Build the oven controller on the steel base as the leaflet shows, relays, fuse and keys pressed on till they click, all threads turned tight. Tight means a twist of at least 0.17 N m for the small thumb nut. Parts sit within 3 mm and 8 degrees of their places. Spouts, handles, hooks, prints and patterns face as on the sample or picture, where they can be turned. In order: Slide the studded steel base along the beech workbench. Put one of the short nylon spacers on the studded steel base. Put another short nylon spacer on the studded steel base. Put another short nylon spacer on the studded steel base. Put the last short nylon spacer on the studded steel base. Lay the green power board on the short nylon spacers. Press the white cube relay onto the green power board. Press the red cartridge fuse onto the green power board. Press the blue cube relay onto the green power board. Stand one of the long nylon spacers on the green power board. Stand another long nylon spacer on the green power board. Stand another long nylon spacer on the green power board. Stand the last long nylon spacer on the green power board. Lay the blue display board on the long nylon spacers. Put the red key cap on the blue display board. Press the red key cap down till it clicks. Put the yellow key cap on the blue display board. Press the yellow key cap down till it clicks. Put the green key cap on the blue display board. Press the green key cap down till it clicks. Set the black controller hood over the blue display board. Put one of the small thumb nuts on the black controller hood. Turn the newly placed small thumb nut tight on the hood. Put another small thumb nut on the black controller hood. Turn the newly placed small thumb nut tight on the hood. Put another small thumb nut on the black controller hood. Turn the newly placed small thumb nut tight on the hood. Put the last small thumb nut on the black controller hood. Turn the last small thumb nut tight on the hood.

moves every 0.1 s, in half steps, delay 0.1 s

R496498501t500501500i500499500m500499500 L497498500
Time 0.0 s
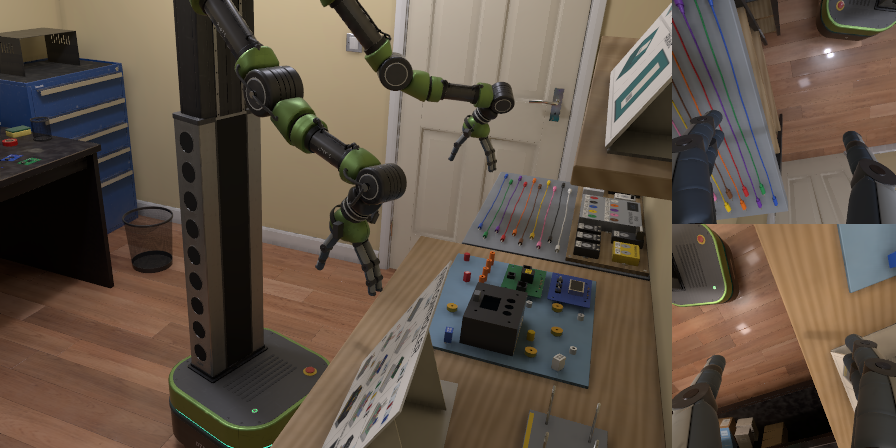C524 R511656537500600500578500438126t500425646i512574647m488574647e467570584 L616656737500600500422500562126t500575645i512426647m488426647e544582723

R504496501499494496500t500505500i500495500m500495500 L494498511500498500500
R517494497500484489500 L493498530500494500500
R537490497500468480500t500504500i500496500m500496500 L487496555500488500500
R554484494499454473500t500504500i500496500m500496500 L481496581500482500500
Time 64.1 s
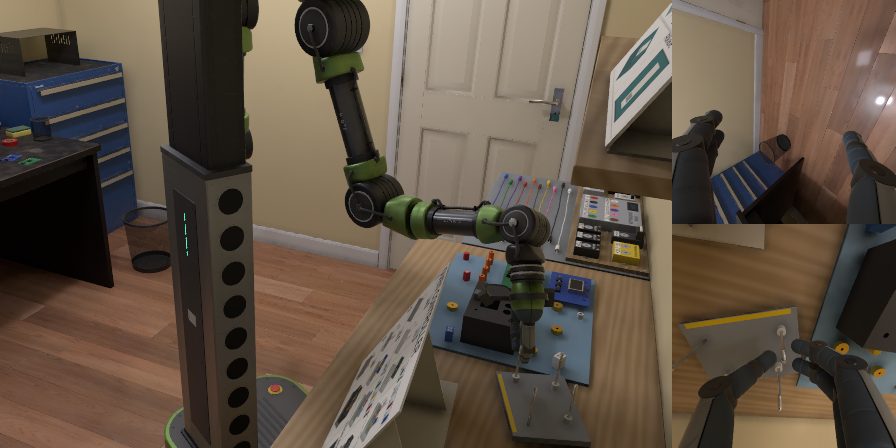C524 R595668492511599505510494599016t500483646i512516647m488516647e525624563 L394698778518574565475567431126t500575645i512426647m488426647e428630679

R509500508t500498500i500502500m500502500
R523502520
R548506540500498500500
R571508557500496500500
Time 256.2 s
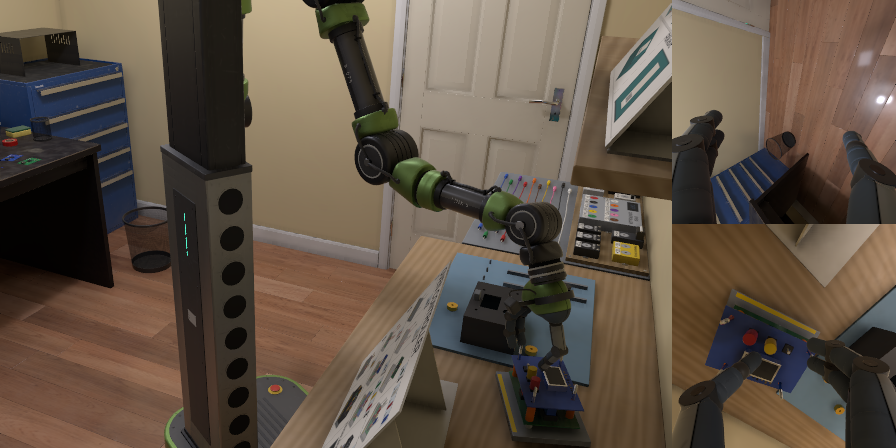C524 R592660482494599508452490587049t500466646i512533647m488533647e528596555 L394674778518574565475567431126t500575645i512426647m488426647e428606679

R483492517504494499500
R488498513
R491508511
R494516505500498500500
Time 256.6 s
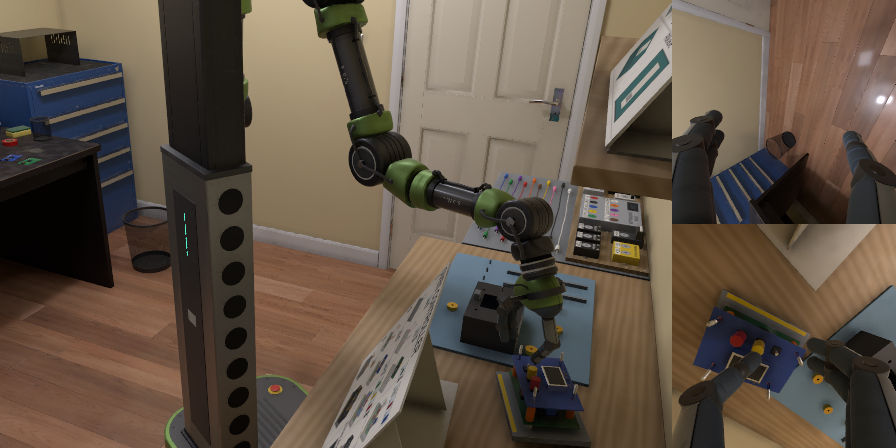C524 R590660484494599510450489586049t500466646i512533647m488533647e526598557 L394674778518574565475567431126t500575645i512426647m488426647e428606679

R497522503
R497526500
R497528500
R497530503
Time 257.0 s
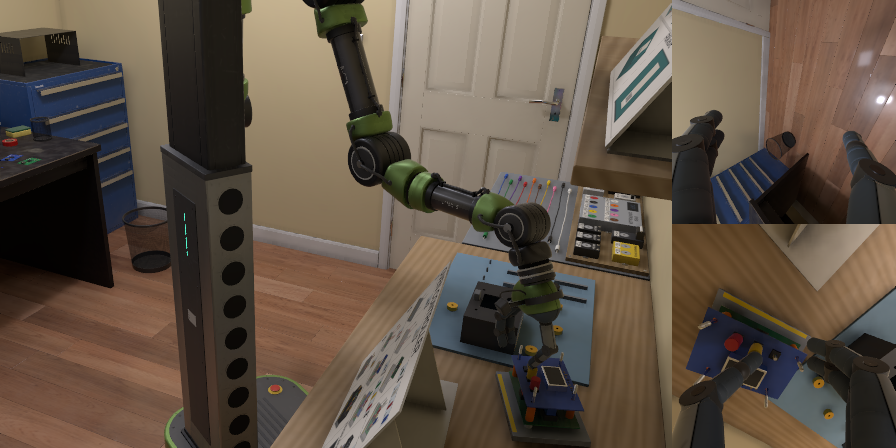C524 R590663484495599509449490586048t500468645i512533647m488533647e526598557 L394674778518574565475567430126t500575645i512426647m488426647e428606679

R495534504t500497501 L499500498
R497534505t500495501
hold
Rt500493502
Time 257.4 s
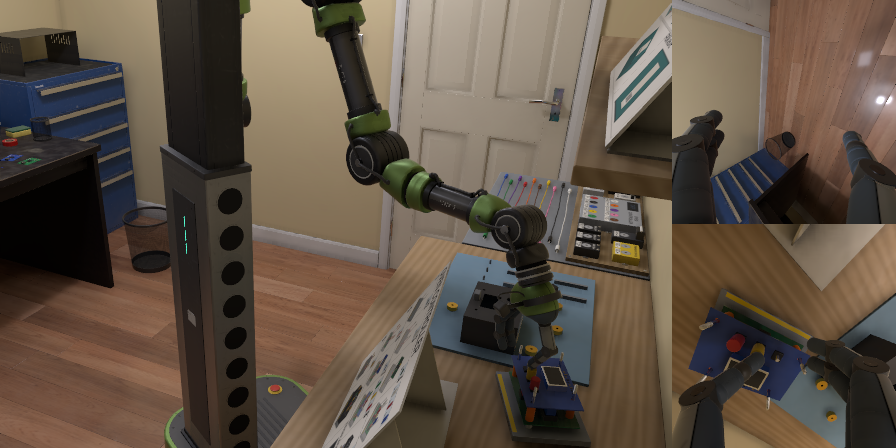C524 R590664484496600506449493586046t500470644i512533647m488533647e525598557 L394674779518574565475567430126t500575645i512426647m488426647e428606679

Rt500492503
R495530507t500491503
R495528507t500490503
R495522507
R497512505t500489503
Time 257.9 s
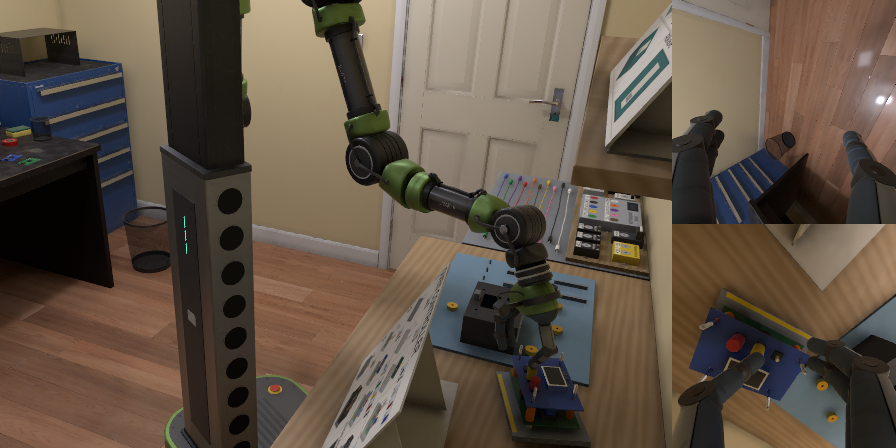C524 R590663484496600506449493586047t500469644i512533647m488533647e525598557 L394674779518574565475567430126t500575645i512426647m488426647e428606679

R497504505t500489503
R497494503
R500486503t500491502
R501476507t500501501i500496500m500495500
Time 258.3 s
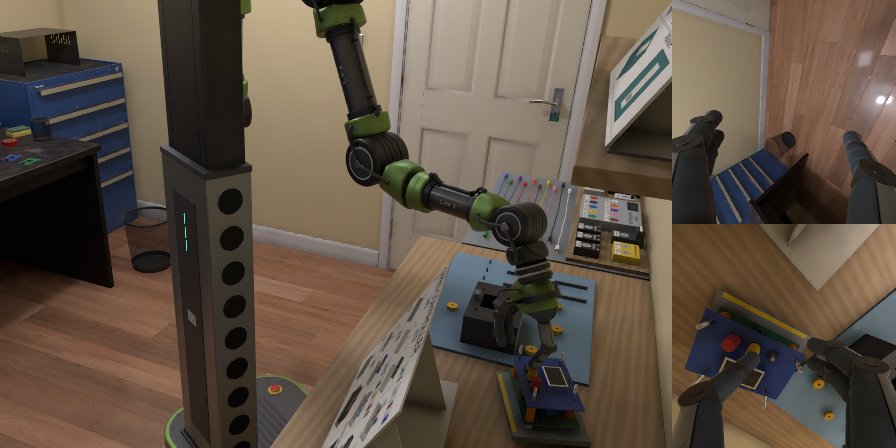C524 R590662485495600508449490586055t500461647i512533647m488533647e525598558 L394674778518574565475567430126t500575645i512426647m488426647e428606679

R508470533503500500500t500512499i500488500m500488500
R513472563502502499500t500512498i500488500m500487500
R519482598500504497500t500515499i500489500m500494500
R525494616499504496500t500507499i500495500m500495500
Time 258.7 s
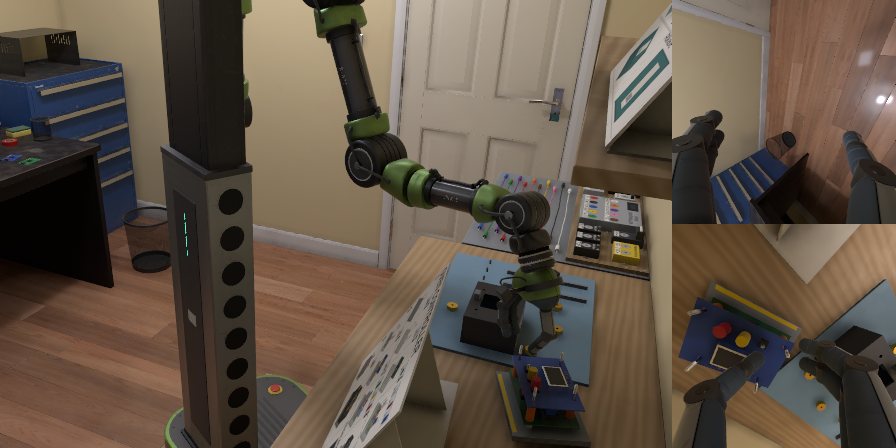C524 R592658493495599509450490586032t500473646i512522647m488521647e523600562 L394674778518574565475567431126t500575645i512426647m488426647e428606679

R529502627500504494500t500506500i500497500
R530506628500504494500t500503499i500498499m500497499
R530506628500504494500t500506498i500495498m500495498
R530506628500504494500t500502499i500499499m500498499
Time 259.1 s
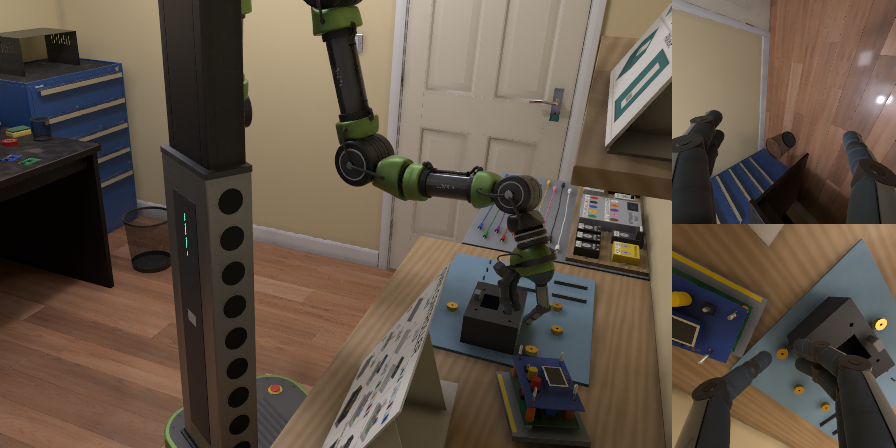C524 R598658516499600509452492587021t500480645i512518646m488518646e517604573 L394674778518574565475567430126t500575645i512426647m488426647e428606679

R530506628500504494500t500504499i500497500m500497500
R530504628500504494500t500503499i500498500m500497500
R530504628
R529506627500504494500t500498502i500503501m500503501
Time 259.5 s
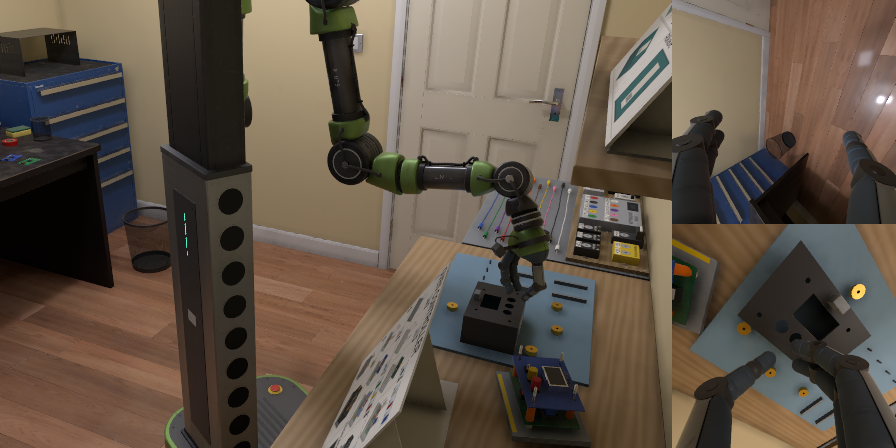C524 R603659538502600508454494588014t500483644i512515646m488515646e513605580 L394674778518574565475567430126t500575645i512426647m488426647e428606679

R530508625t500497502m500504501
R527510622500504494500
R527520609
R520536592502502496500
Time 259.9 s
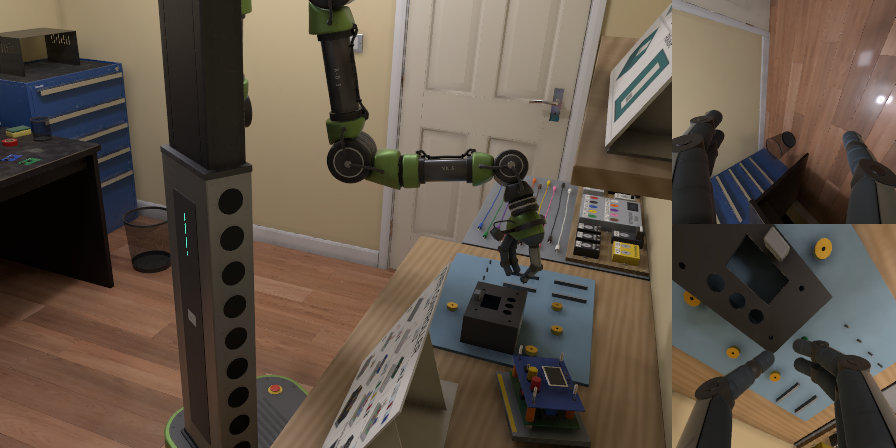C524 R608661560505600507455496589020t500481646i512518647m488518647e512605583 L394674778518574565475567430126t500575645i512426647m488426647e428606679

R516556566502502496500
R510570545
R504566523
R502552509
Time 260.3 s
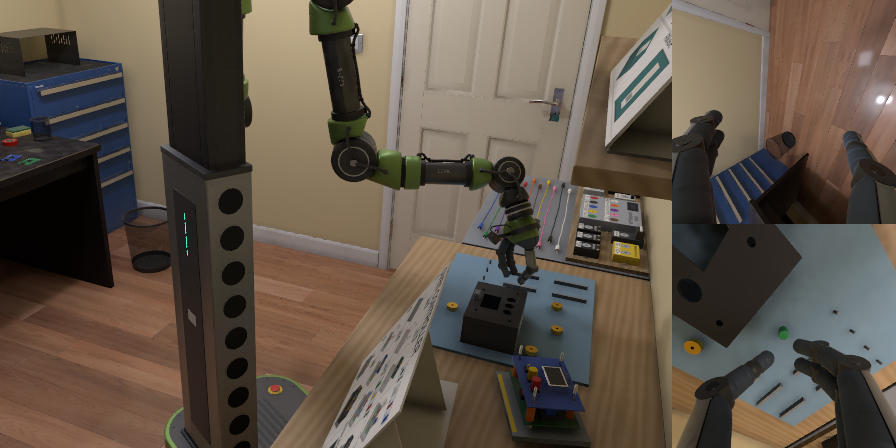C524 R611672569506600508456496590021t500481646i512518647m488518647e514605584 L394674778518574565475567430126t500575645i512426647m488426647e428606679

R498530501
hold
hold
hold
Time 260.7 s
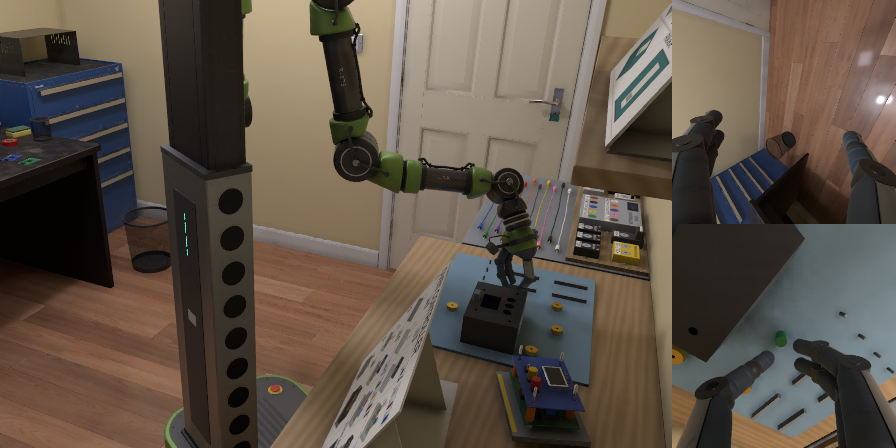C524 R611676570507599508456496590021t500481646i512518647m488518647e515605584 L394674778518574565475567430126t500575645i512426647m488426647e428606679

hold
hold
R499500496
hold
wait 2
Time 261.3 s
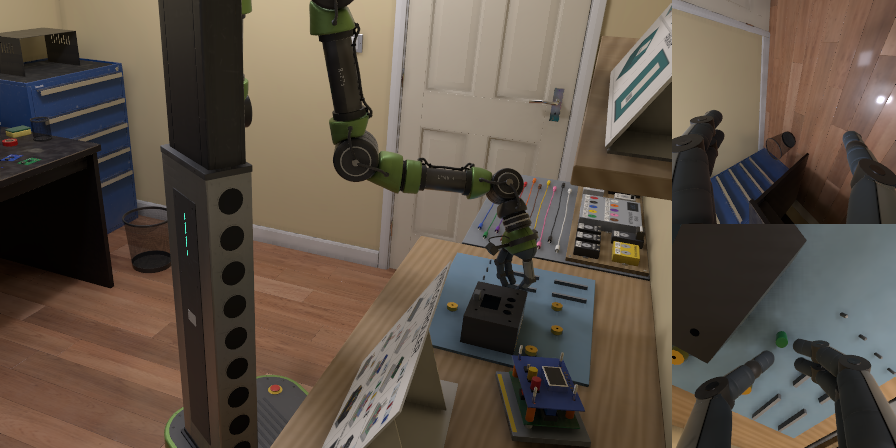C524 R611676569507599508456496590021t500481646i512518647m488518647e515605584 L394674778518574565475567430126t500575645i512426647m488426647e428606679

R500516497
R500530497
R499540496
R499534498
R499522498
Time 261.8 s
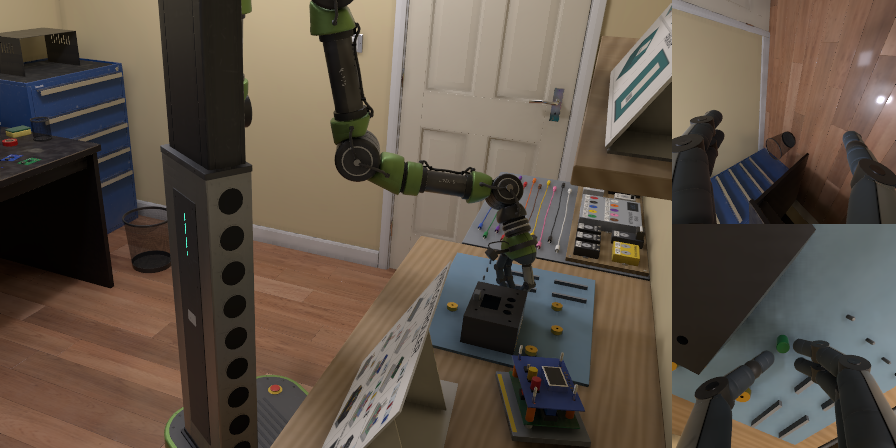C524 R611681569506599508456496590021t500481646i512518647m488518647e516605584 L394674778518574565475567430126t500575645i512426647m488426647e428606679

hold
hold
Rt500505500i500496500m500496500
Ri500495500m500495500
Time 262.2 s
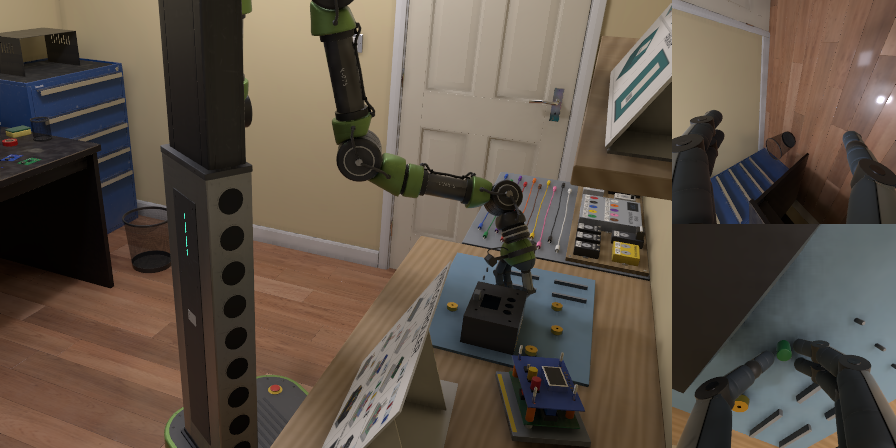C524 R611683569507599508456496590020t500481646i512518647m488518647e516605584 L394674778518574565475567430126t500575645i512426647m488426647e428606679

Rt500506500i500495500m500495500
Rt500506500i500495500m500495500
Rt500503500i500498500m500495500
Rt500500499i500500499m500495500
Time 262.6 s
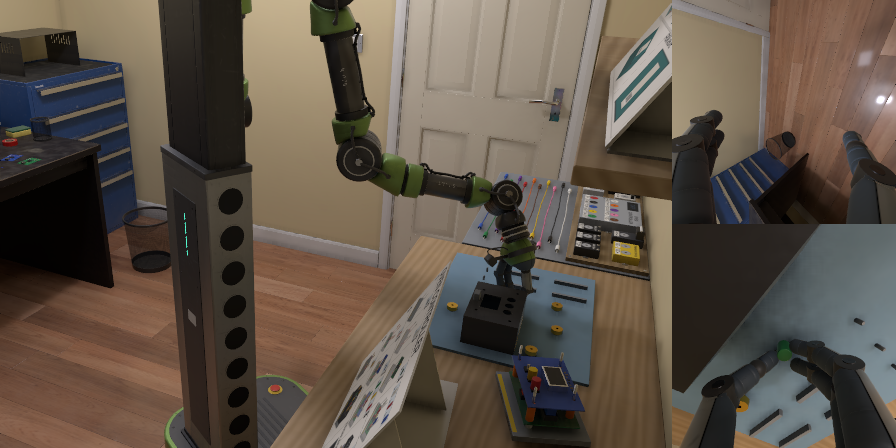C524 R611683569507599508456496590009t500487646i512514647m488512647e516605584 L394674778518574565475567430126t500575645i512426647m488426647e428606679

Ri500500499m500494500
Rm500494500
Rt500503499i500498499m500499499
Rt500506498i500495499m500498498
